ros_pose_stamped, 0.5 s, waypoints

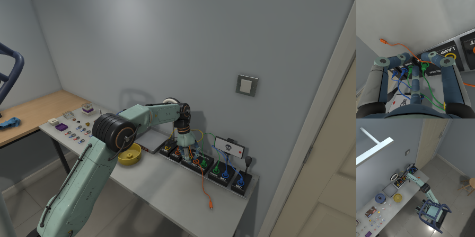R 563 -90 127, -6 -29 -95, 89 41 -19, 29, tips 0 -23 147, 20 11 147, -19 11 147. Base. Camera -42 -449 818, 68 49 -54, 58 -82 -1
pose: {position: {x: 0.5633, y: -0.0903, z: 0.1267}, orientation: {x: 0.525, y: 0.837, z: -0.143, w: 0.051}}
gripper: {position: 0.0289}
thumb: {thumb_x: 0.0000, thumb_y: -0.0226, thumb_z: 0.1468}
index: {index_x: 0.0195, index_y: 0.0110, index_z: 0.1465}
middle: {middle_x: -0.0193, middle_y: 0.0111, middle_z: 0.1467}
base: {forward: 0.0000, left: 0.0000, turn_left: 0.000}

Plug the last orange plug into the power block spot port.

pose: {position: {x: 0.5291, y: -0.1633, z: 0.1067}, orientation: {x: 0.326, y: 0.876, z: -0.352, w: -0.055}}
gripper: {position: 0.0293}
thumb: {thumb_x: 0.0000, thumb_y: -0.0218, thumb_z: 0.1471}
index: {index_x: 0.0189, index_y: 0.0111, index_z: 0.1467}
middle: {middle_x: -0.0192, middle_y: 0.0110, middle_z: 0.1467}
base: {forward: 0.0000, left: 0.0002, turn_left: 0.000}
